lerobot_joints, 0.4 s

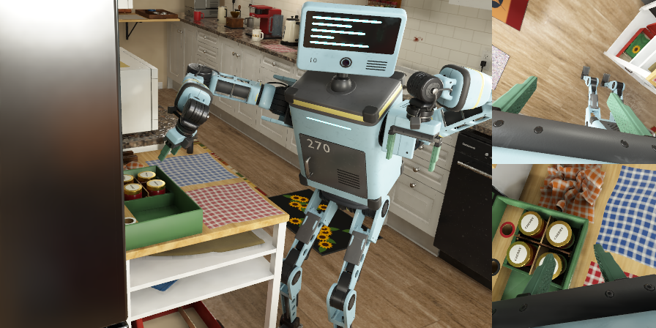R joints 137 56 -113 106 -104 103 -53, 501 -422 160, 7 -53 -85, -99 -13 0, 60. L joints 23 125 26 116 131 -93 36, 352 358 325, 0 0 -100, 0 -100 0, 110. Torso joints 427. Base. Camera 1713 775 848, -75 -54 -39, -60 80 6
{"right_j1.pos": 136.5, "right_j2.pos": 56.5, "right_j3.pos": -112.6, "right_j4.pos": 105.8, "right_j5.pos": -104.5, "right_j6.pos": 103.3, "right_j7.pos": -52.5, "right_grip.pos": 55, "left_j1.pos": 22.9, "left_j2.pos": 124.6, "left_j3.pos": 25.7, "left_j4.pos": 116.4, "left_j5.pos": 131.1, "left_j6.pos": -92.7, "left_j7.pos": 36.0, "left_grip.pos": 100, "t1.pos": 427.3, "forward.pos": 0.0, "left.pos": 0.0, "turn_left.pos": 0.0}

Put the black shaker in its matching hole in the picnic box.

{"right_j1.pos": 136.6, "right_j2.pos": 56.7, "right_j3.pos": -112.7, "right_j4.pos": 105.9, "right_j5.pos": -104.6, "right_j6.pos": 103.3, "right_j7.pos": -52.6, "right_grip.pos": 55, "left_j1.pos": 23.0, "left_j2.pos": 124.8, "left_j3.pos": 25.8, "left_j4.pos": 116.7, "left_j5.pos": 131.3, "left_j6.pos": -92.6, "left_j7.pos": 36.3, "left_grip.pos": 100, "t1.pos": 427.3, "forward.pos": 16.6, "left.pos": 26.6, "turn_left.pos": -3.0}
